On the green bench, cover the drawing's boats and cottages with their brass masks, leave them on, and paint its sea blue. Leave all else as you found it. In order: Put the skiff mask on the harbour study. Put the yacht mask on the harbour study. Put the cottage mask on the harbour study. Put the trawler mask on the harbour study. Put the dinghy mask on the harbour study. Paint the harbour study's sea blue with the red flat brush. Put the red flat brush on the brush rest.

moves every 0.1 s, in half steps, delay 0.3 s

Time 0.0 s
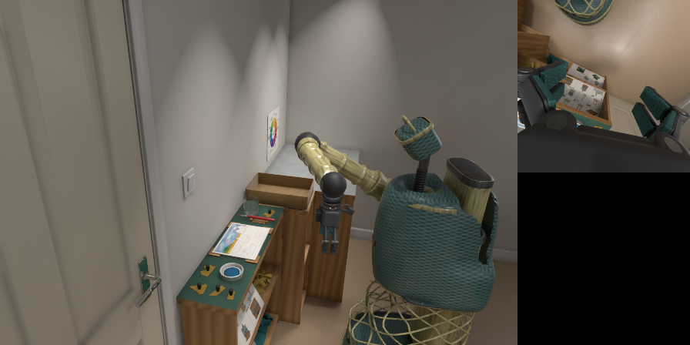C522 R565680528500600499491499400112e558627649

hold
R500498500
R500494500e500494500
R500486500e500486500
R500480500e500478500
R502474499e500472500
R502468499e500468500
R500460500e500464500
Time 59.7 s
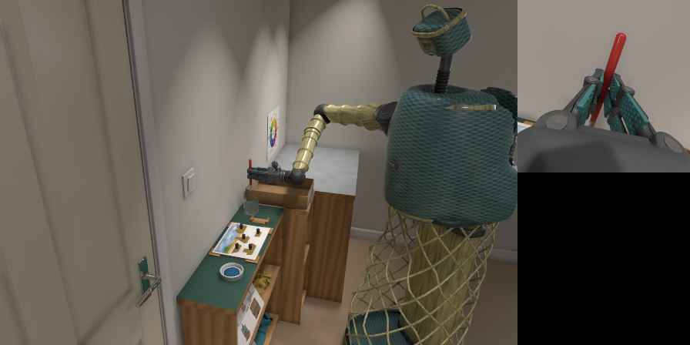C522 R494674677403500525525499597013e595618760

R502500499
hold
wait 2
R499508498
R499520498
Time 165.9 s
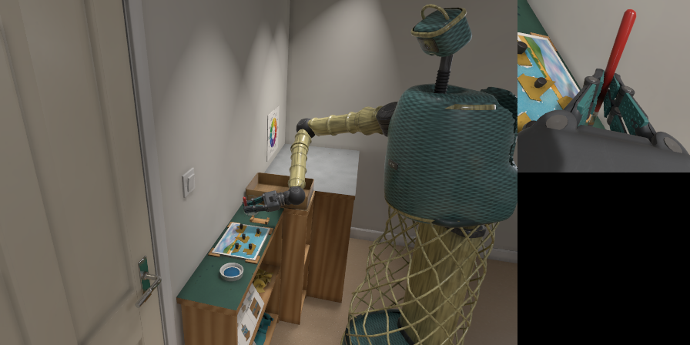C522 R490696626403525492479441578012e568633738

R500518494526478482500e504476513
R503516495524478482500
R503516497522476483500
R504516499524476482500
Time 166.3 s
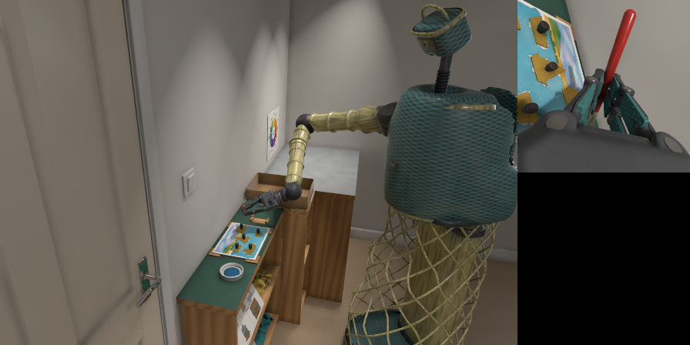C522 R489700624409538484460430559012e567627740

R506516500524476482500
R506516500524476482500
R507516502524476482500
R509516502524478482500
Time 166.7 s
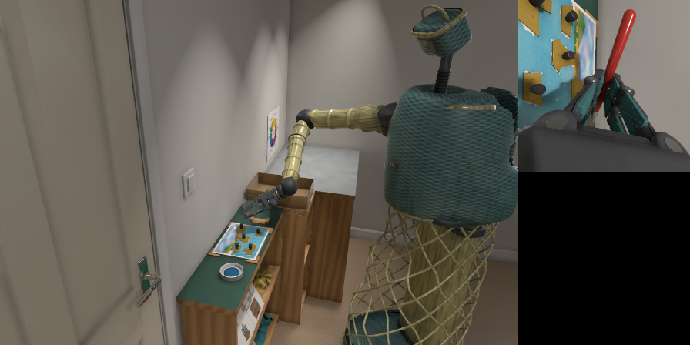C522 R490704624418552477443427537012e568622741

R512516505522476483500
R512514507522474483500
R514512511520472484500
R514510513520472484500
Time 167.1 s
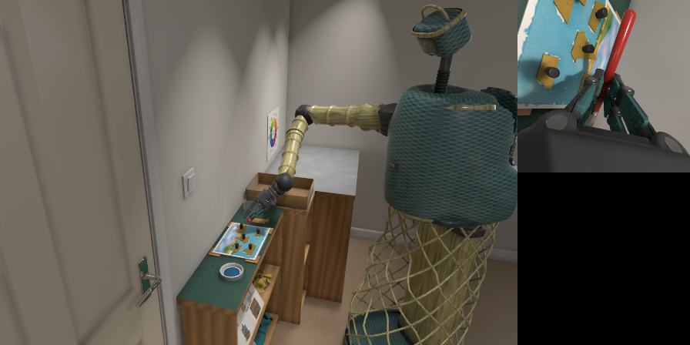C522 R491708625430566474430430512012e566615741

R515510514520472484500
R515510514520472484500
R515510514518472484500
R515508516518472484500e486462489
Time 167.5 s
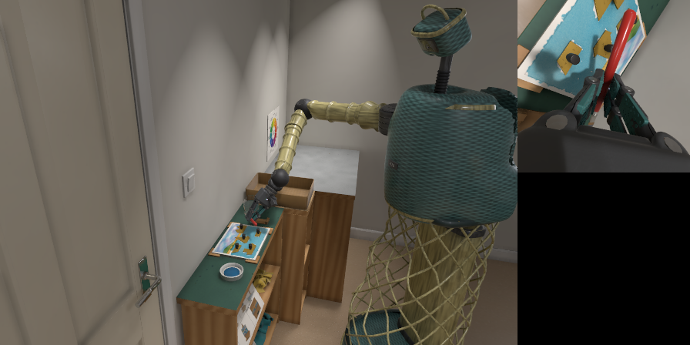C522 R494711627443578472422438486012e565607742

R514506519521470486500e486464489
R514506521521470486500
R515506523519470486500
R514506525519468486500
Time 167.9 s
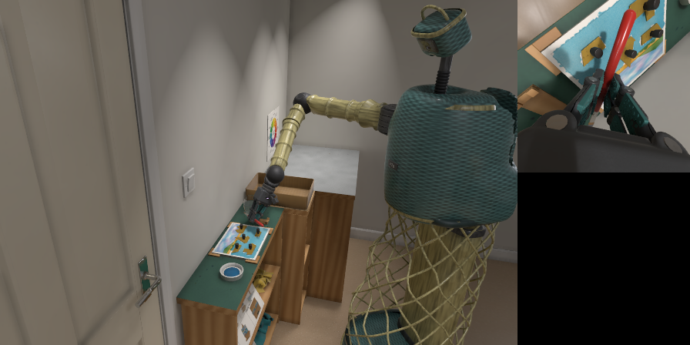C522 R497713631458587473422451461012e563599740

R512504528519468486500
R513504530519470488500
R511504530519470488500
R511502530519468488500
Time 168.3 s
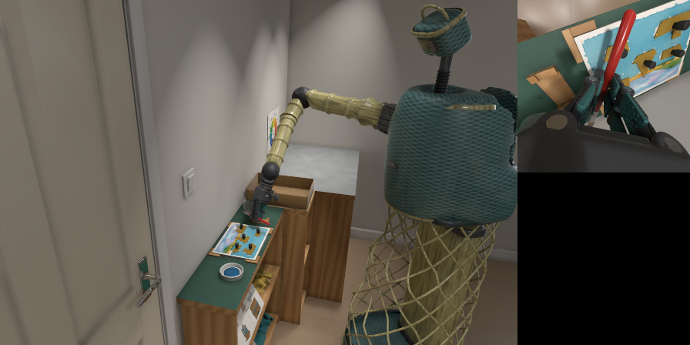C522 R500714637473594478431465437012e560591738

R510502533520468490500e493486492
R508504535521468492500e493488492
R506502536519468492500
R504502534519470492500
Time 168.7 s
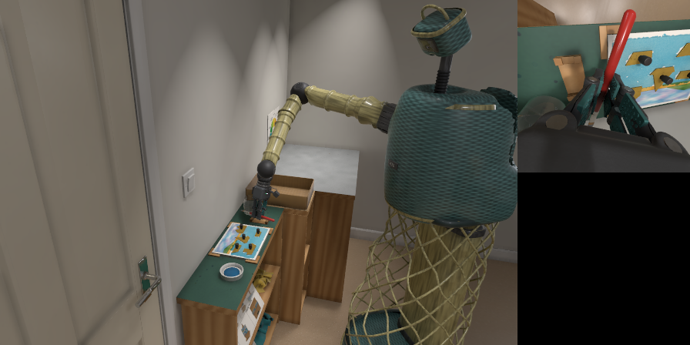C522 R502715644485598486446480418012e558584735

R503508532519474492500
R502512527515478494500
R499520517510486497500
R500522506
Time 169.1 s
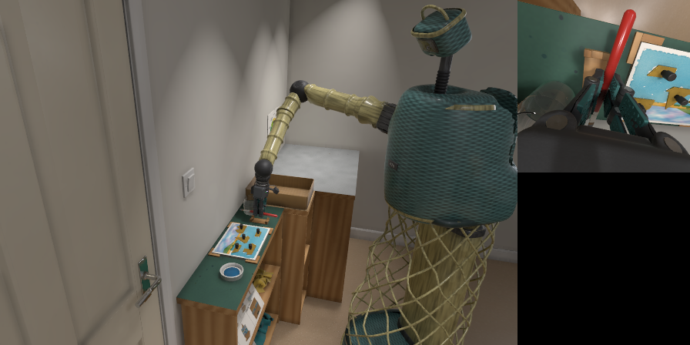C522 R503716653493600498468496405012e556581733

R500514500
R499504498
hold
hold
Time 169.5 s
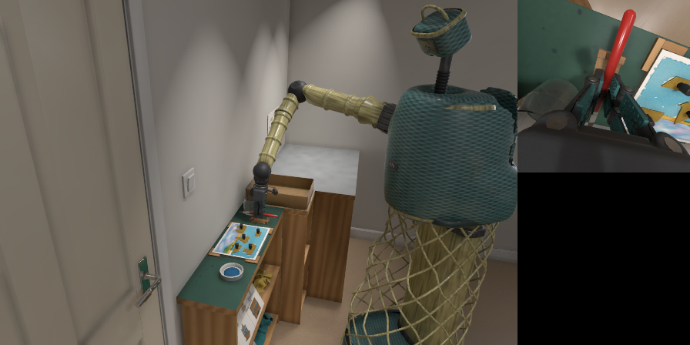C522 R503720655494600502474500404012e554582730

hold
hold
R504508499
R506516500
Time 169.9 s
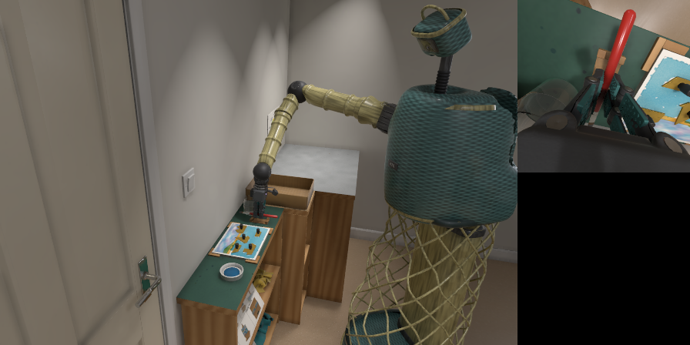C522 R503720655494600502474500404012e554582730

R506520500
R502518499
R500512500
R500506500
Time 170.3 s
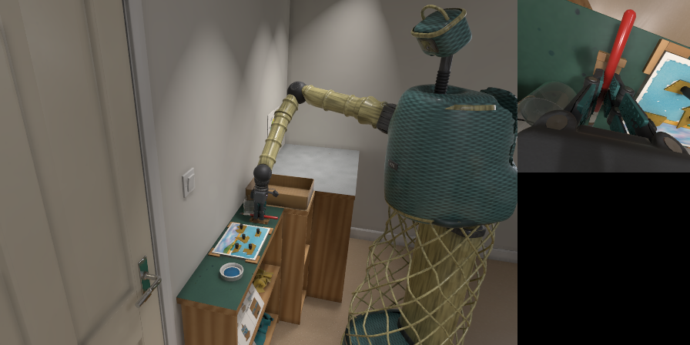C522 R504723655494600502474500404012e553583730

R502502499
R502500499500500500520
hold
hold
